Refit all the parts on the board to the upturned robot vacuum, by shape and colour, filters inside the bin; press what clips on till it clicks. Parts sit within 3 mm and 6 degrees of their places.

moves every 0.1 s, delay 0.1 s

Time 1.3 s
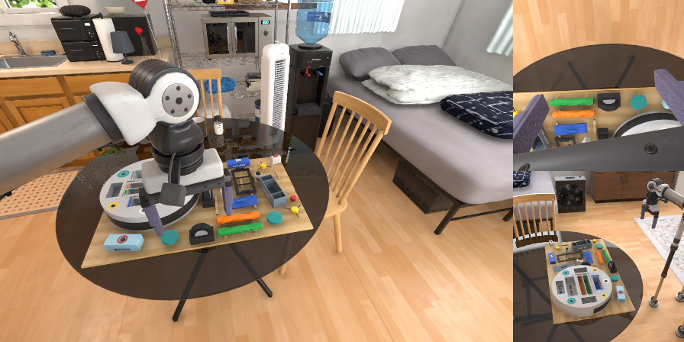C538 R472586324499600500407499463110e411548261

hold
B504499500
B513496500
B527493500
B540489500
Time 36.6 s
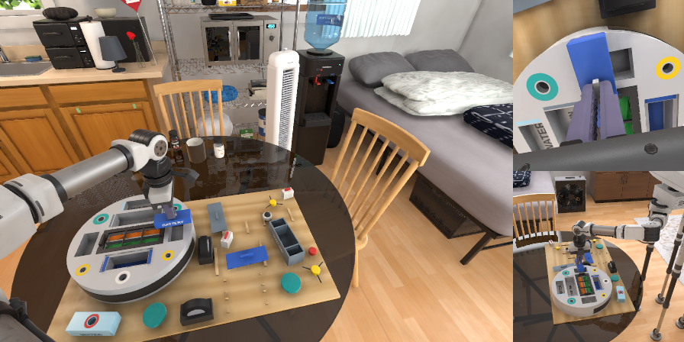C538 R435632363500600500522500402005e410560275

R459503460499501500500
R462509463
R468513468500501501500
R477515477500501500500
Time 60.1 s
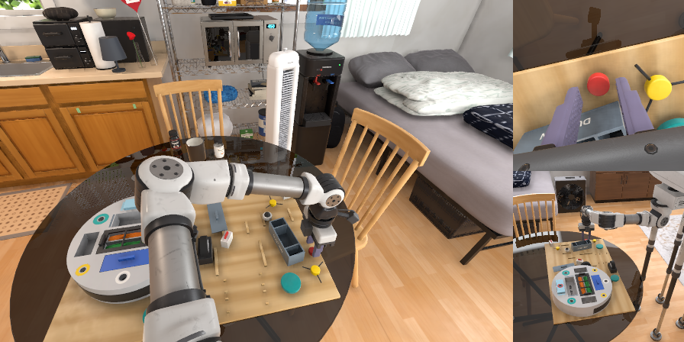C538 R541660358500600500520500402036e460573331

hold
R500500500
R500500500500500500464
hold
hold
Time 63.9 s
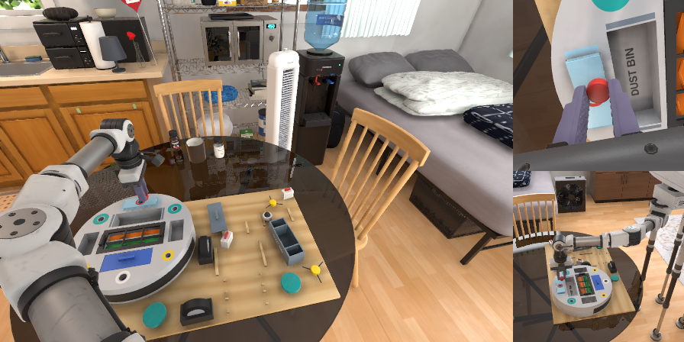C538 R405637392500600499520499402022e423574304

R489505504
hold
hold
R500499500
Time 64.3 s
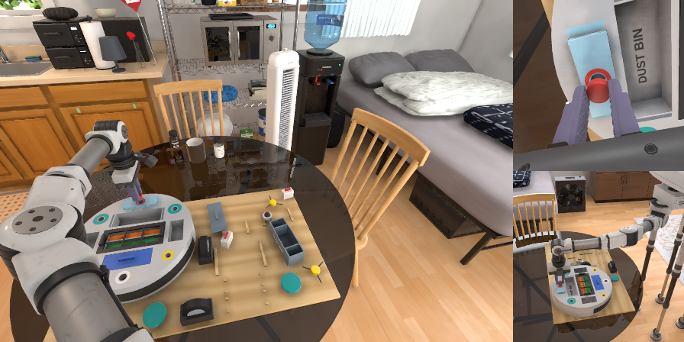C538 R403638393500600499520499402022e424575306

R500500500
R500502500
R500505500
R500508500
R500509501
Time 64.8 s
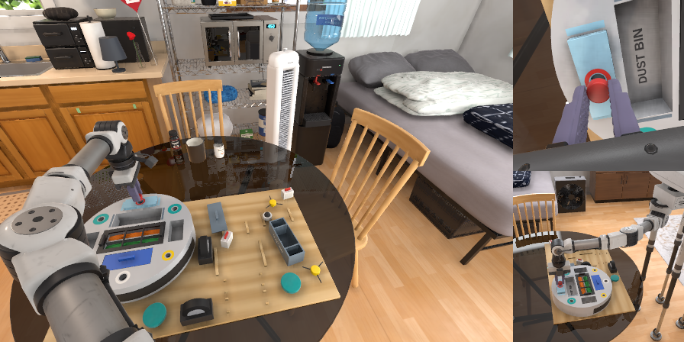C538 R403639393500600499520499402022e424576306

R500511500
R500512500
R500513500
R500515500
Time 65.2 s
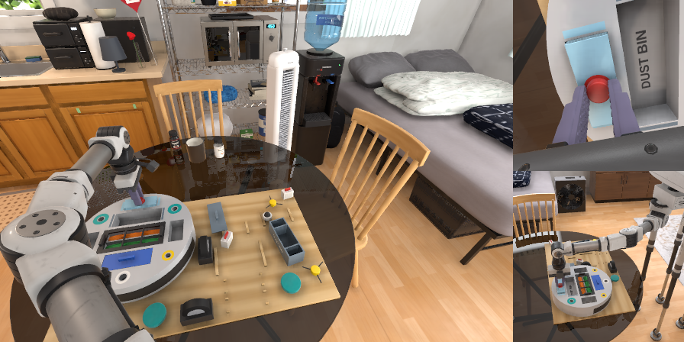C538 R403642393500600499520499402021e424578306

R500520500
R500524500
R500525500
hold
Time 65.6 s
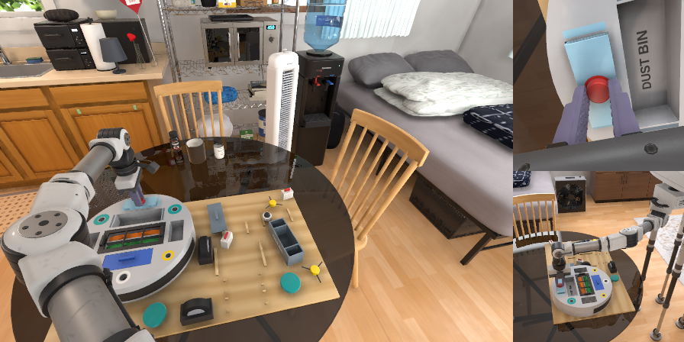C538 R403644394500600500520500402022e424579307

hold
R500511500
R500502500499500499510
R500500500
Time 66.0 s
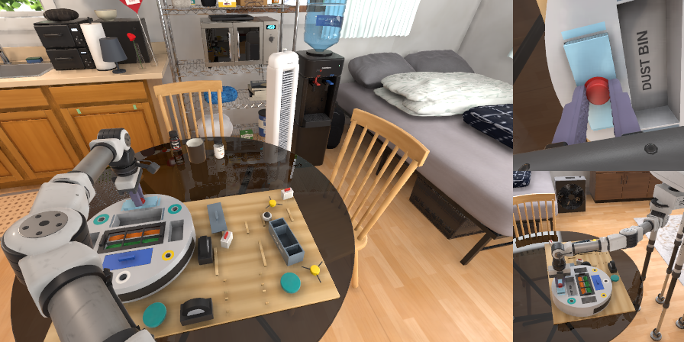C538 R403643393500600499520499402022e424578306

hold
hold
hold
hold
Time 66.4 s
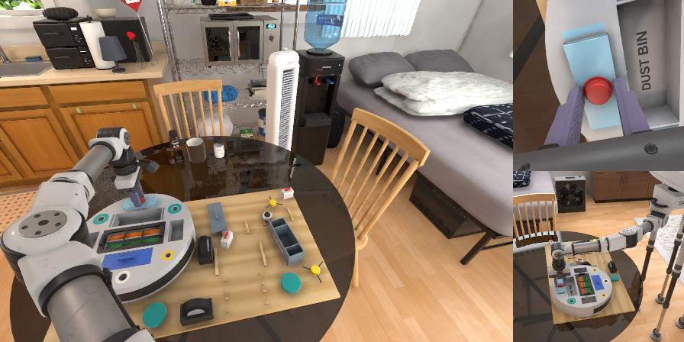C538 R403643393500600499520499402032e424578306

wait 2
R501490500
R503480499
R511474498
R521477495500499500540
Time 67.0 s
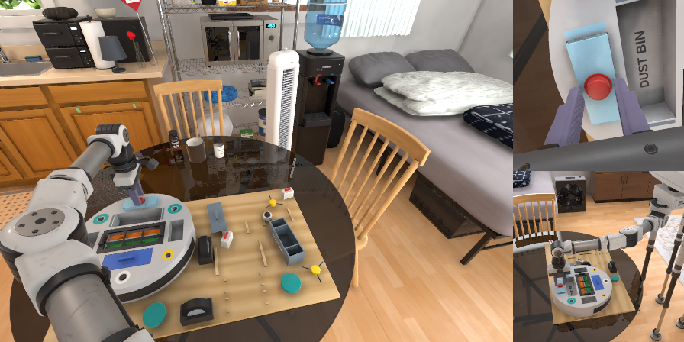C538 R404638393500600499520499402032e424574305

R534483492500498500540
R545489490500498500540
R552496488500498500540
R554501488500498500540
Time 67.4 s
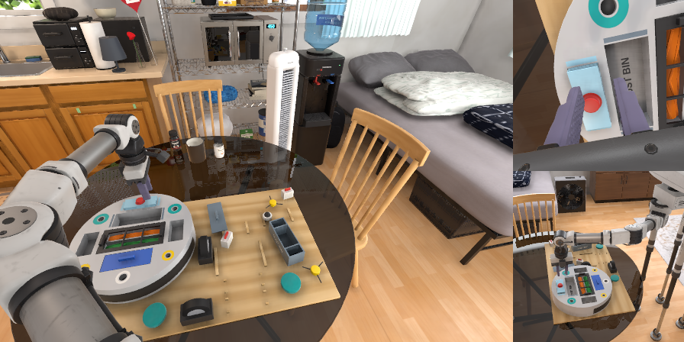C538 R419632390500600499522500403043e420568299

R555505488500498499540
R555506488500498499528
R555507487499498499500
R555507487499498500500e505494505
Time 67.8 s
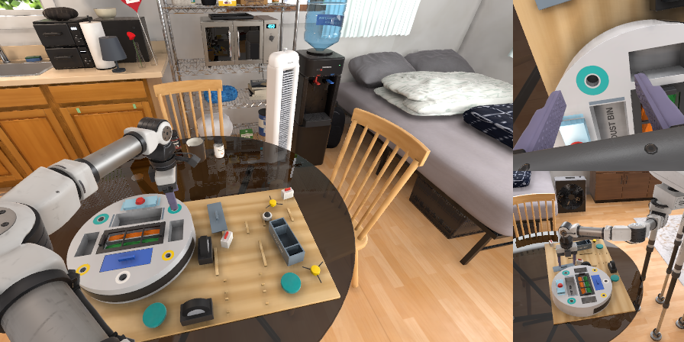C538 R445634384500600499526499403092e420566298

R554507488500498500500e507492507
R554507488500498499500
R555507488500498499500
R555507487500498500500
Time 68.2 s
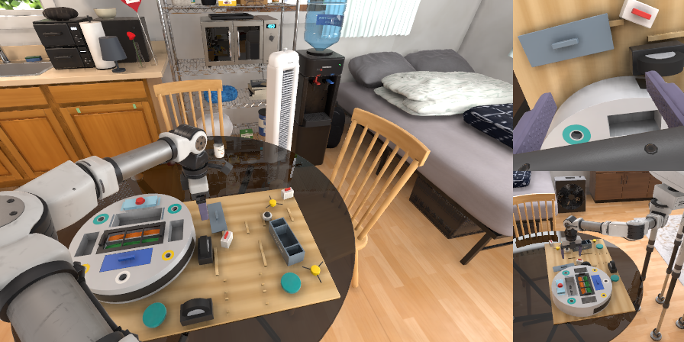C538 R464636379500600499528499404093e423564302

R555507487500498500500
R554507487500497500500
R554508488
R554508488499498499500
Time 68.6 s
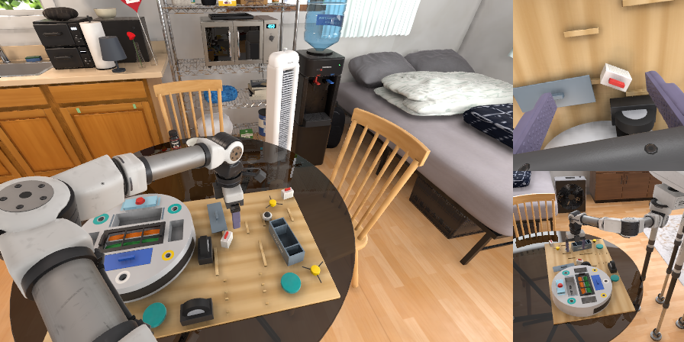C538 R487639374499600500532500405093e430563309

R554508487499498499500
R553508488500498500500
R550508489500498500500
R544507490
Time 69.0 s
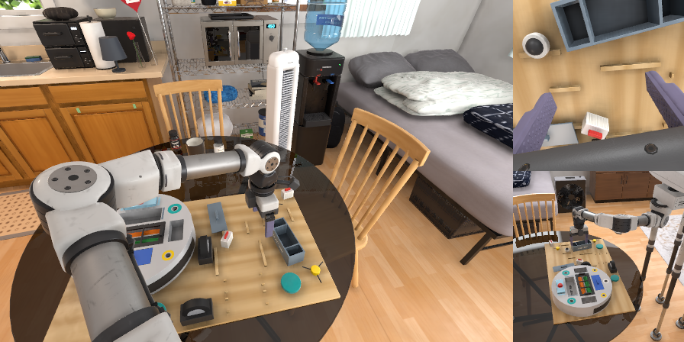C538 R509643369499600499534500406093e440564318

R533506492500499499500
R522505495500499500500
R511503498500499500500
R504501499
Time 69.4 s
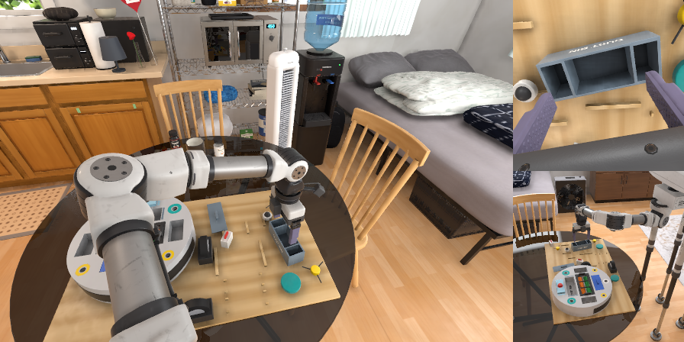C538 R521645366499600499536500407093e446565323

hold
hold
R499513500
R499524500
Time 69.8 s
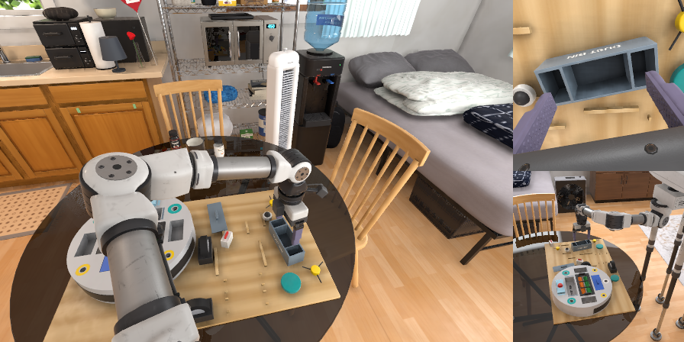C538 R522645366500600499536500407093e446565323

R499527500
R500521500
R500512500501500500500
hold
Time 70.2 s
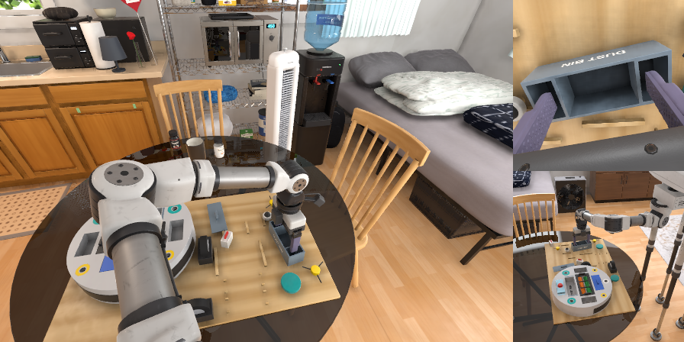C538 R521655366500600499536499407093e447570324

hold
R500499500500500500460
R500499500500500500460
R500500500500500500460
hold
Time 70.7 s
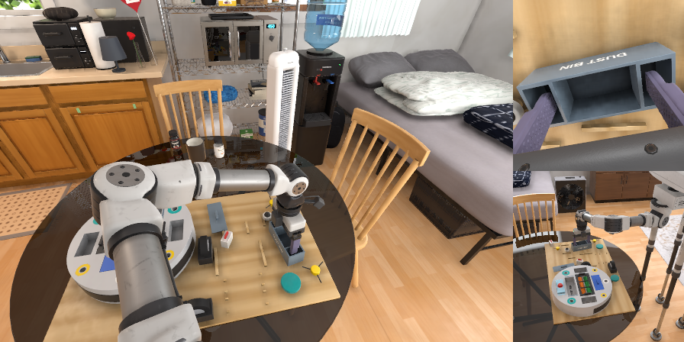C538 R521656366500600500536500407093e447570324

R500500500500500500460
R500500500500500500490
R500500500500500500490
R500500500500500500490
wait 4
R498491500500499500500
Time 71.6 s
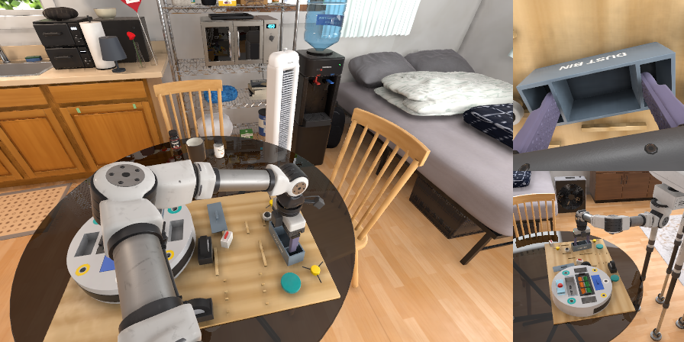C538 R521656366500600500536500407081e447570324

R493481501500498500500
R482472502500494500500
R469471503500489500500
R457473505500485500500
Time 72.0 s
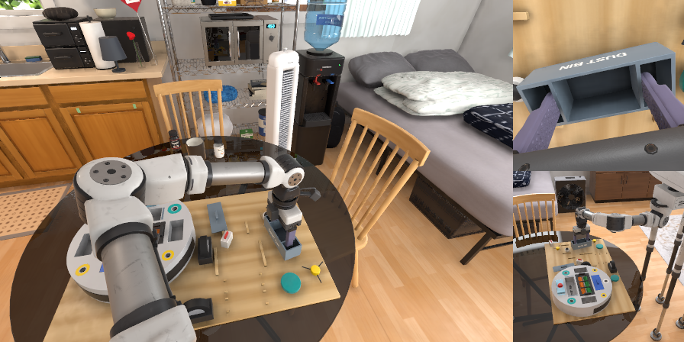C538 R514646367500600500544500410081e441564319

R449477506500483500500
R446481506500481500500
R444485506500480500500
R444487506499480500500
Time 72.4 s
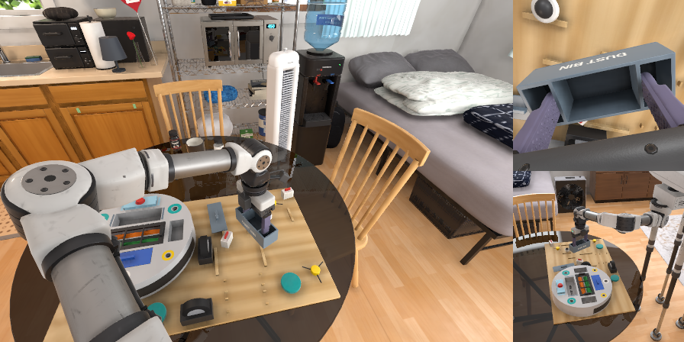C538 R493638369500600500566500425081e430559308

R443489506499481500500
R443491507500481501500
R443492507500480501500
R443492506500480500500
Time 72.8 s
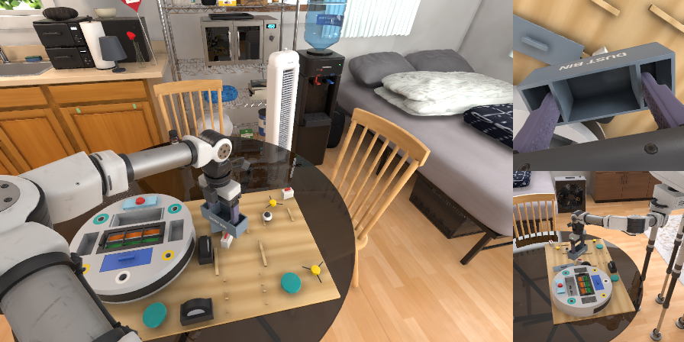C538 R469634372500600499584500446081e422557297

R443493506500480500500
R443494506500480500500
R443495506500480501500
R442496506500480501500
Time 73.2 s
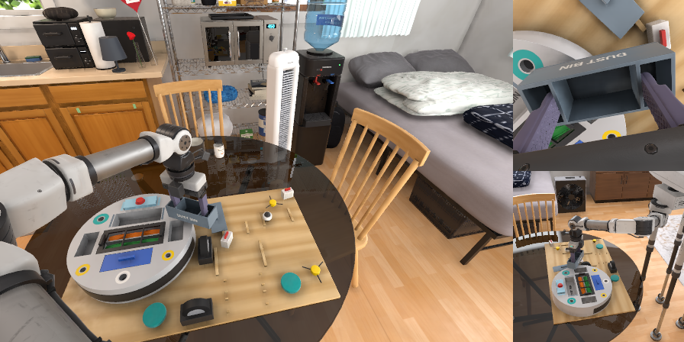C538 R446631374500600499596500473081e418557290

R443497506500480500500
R443499506500480500500
R444501506500481501500
R447505506500482501500
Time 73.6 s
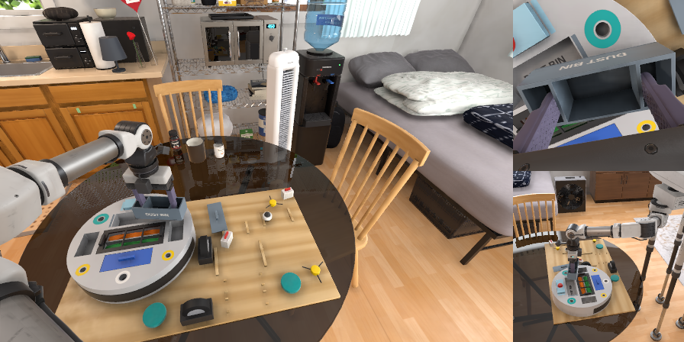C538 R422631376500600499600500501081e416559288

R454508505500484501500
R466510504501488500500
R479510503501493500500
R490507501500496501500
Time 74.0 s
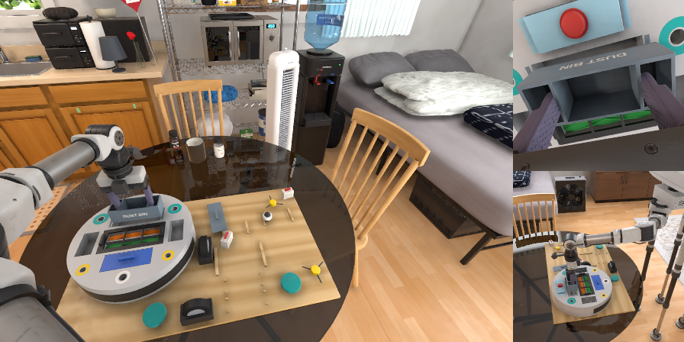C538 R407634378501600500598499519081e415564289

hold
R500500500500500500500
hold
hold
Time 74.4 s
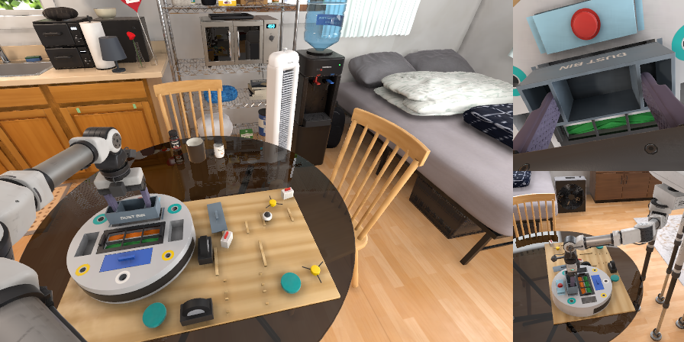C538 R406635378500600499598500520081e416564290

R501502500
R501505500
R500507500
R500508500
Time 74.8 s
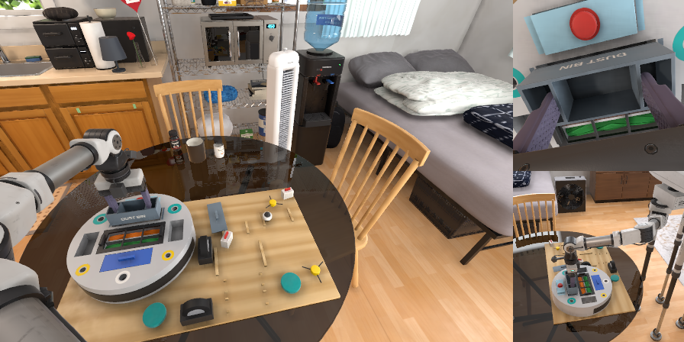C538 R406637378500600499598500520081e415565290

R500510500
R500512500
R500514500
R500514500
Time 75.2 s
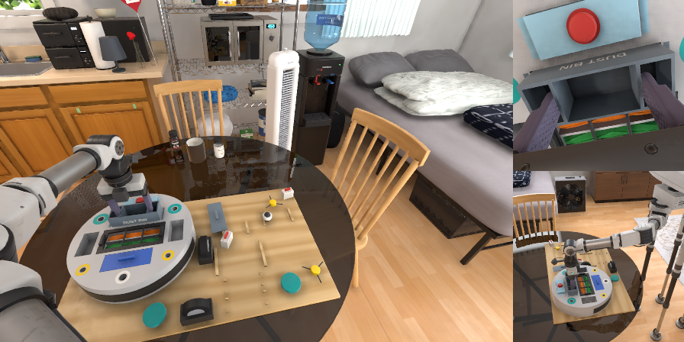C538 R406642378500600499598500520081e415567290

R500513500
R500511500
R500507500
R500503500
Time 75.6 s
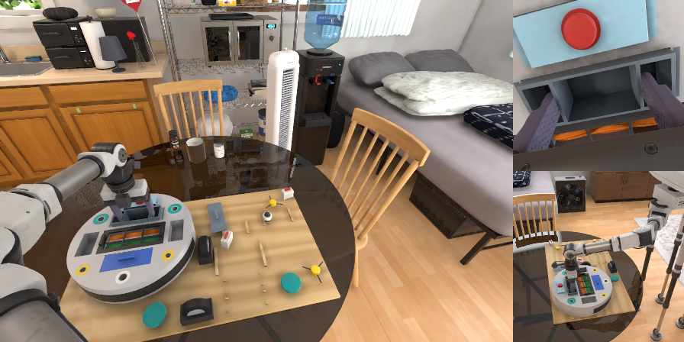C538 R407647378500600499598500520081e415570291

hold
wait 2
R500501500500500499510
hold
hold
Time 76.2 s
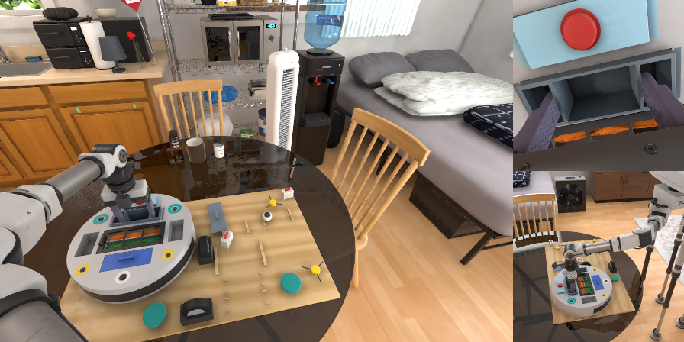C538 R406647378500600500598500520081e415570291

hold
hold
hold
hold
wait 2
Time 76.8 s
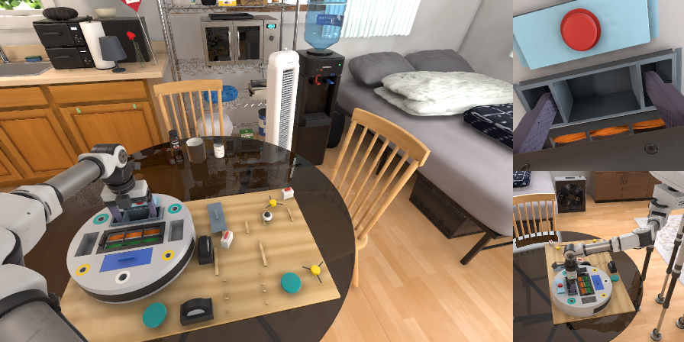C538 R406647378501600500598499520091e415570291

hold
R500489500
R501480500
R506474502500502500500
R513477505500504500460
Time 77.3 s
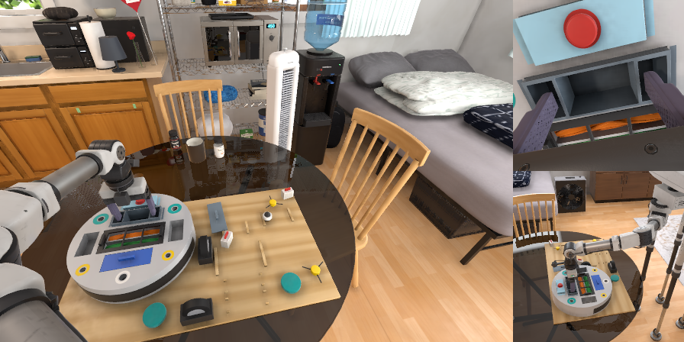C538 R407642378501600500598499520091e415567290

R525481509500508500460
R537486513500512500460
R547491516500515500500
R552495518500517500500
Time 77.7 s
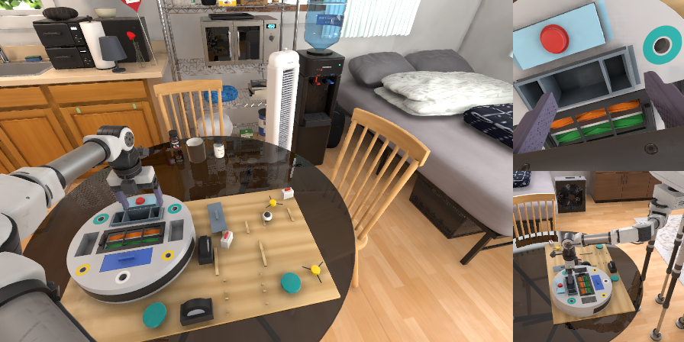C538 R421634383500600500600500504075e418563294

R554499519500517500460
R554500519500517500460
R553502518500517500467
R553503518500517500500
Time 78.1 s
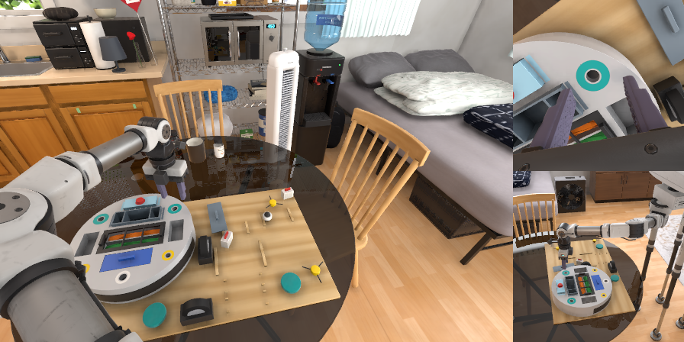C538 R441634390500600499598500482047e425563304

R553505518500517500500
R553505518500517500500
R553506518500517500500
R553506519500517500500
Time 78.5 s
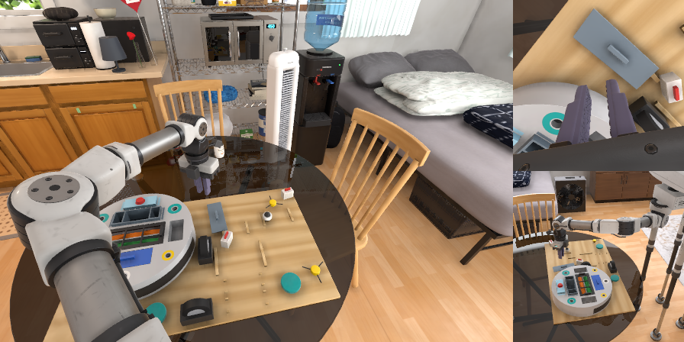C538 R465636399500600499590500456018e435566315

R553507519500517500500
R553507518501517500500
R553507518501517500500
R553507518500517499500
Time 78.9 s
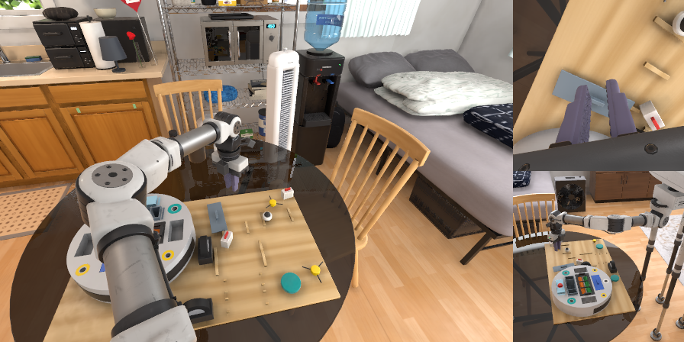C538 R487639406500600499576500435018e449569326

R553508518500517500500
R552508518501517500500
R552508518501517500500
R552508518500516500500
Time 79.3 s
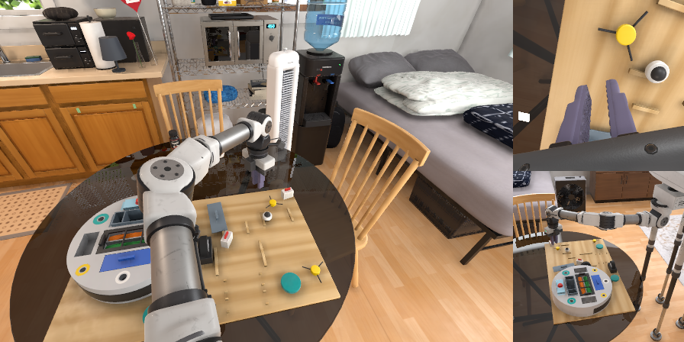C538 R506642413500600499561500420018e468574334

R549509517500515500500
R542509515501514500500
R531508511501510500500
R521507507501507500500
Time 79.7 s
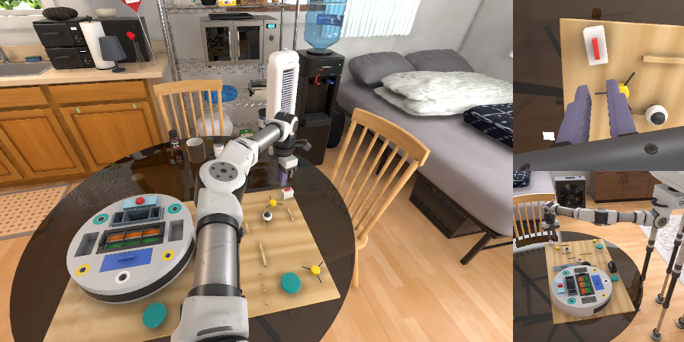C538 R525645419500600499543499410018e489580338

R510504504
R503501502
R500499501500500500500
R500500500
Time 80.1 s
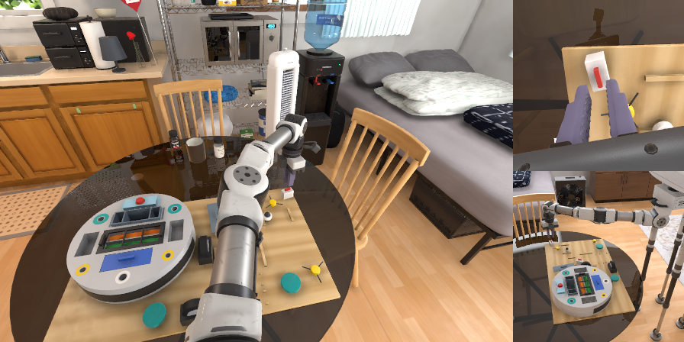C538 R529646421500600500539500408018e494581338

hold
R500502500
R499510500500499500500
R498518500
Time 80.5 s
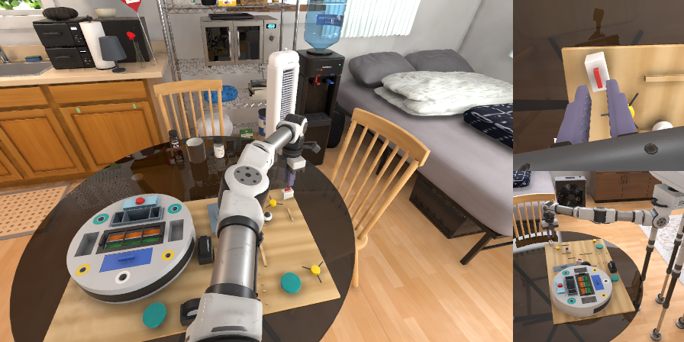C538 R529647421500600500539500408018e494582338

R499520500500499500500
R500516500
R500509500
hold
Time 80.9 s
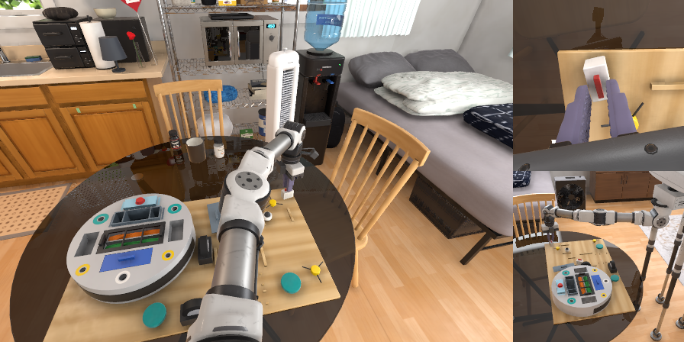C538 R529654421500600500540500408018e494586338

hold
R500500500500500500482
hold
hold
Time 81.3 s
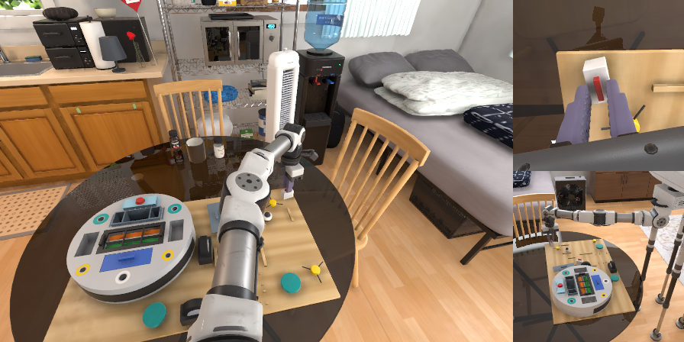C538 R528655421500600500540500408009e494586338

hold
hold
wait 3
R497491499500499500500
R492483497500497500500
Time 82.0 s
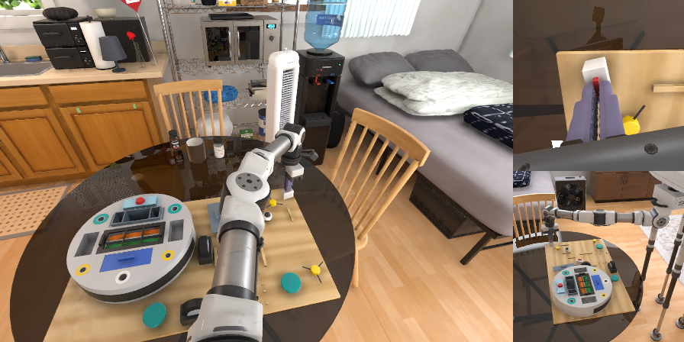C538 R528652420500600500541500409005e493585338

R480476493500493500500
R468475488500489500500
R457477485500485500500
R451480482500482500500
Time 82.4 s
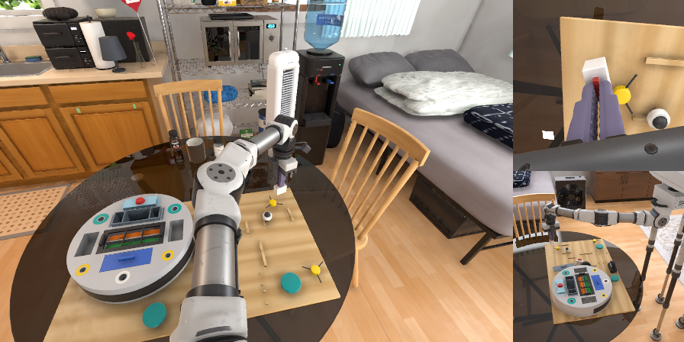C538 R516644416499600500553501415005e476577336

R448484481499481500500
R447487481499481500500
R447489481500481500500
R447489481500481500500e458482476
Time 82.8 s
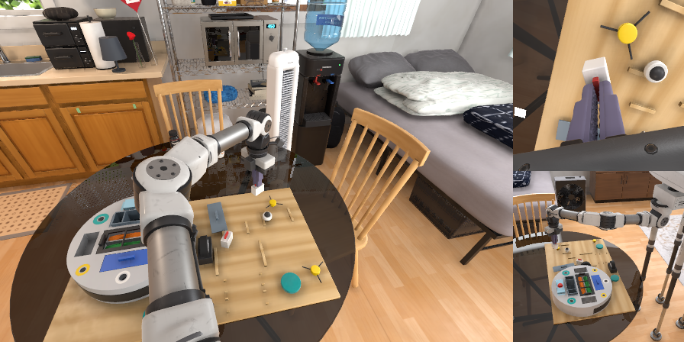C538 R495638409499600500574501433005e454570328

R447489481500482500500e462484476
R447490481500482500500
R447491481500481500500
R447491481499481500500
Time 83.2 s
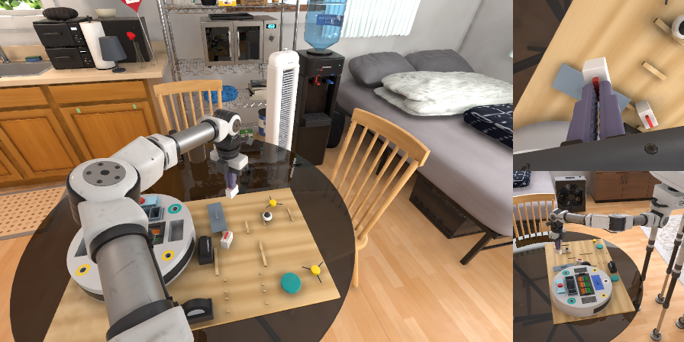C538 R473634400499600501589501455005e439565318

R447491481499481500500
R447492481500481500500
R447493480500481501500
R446493480500481501500
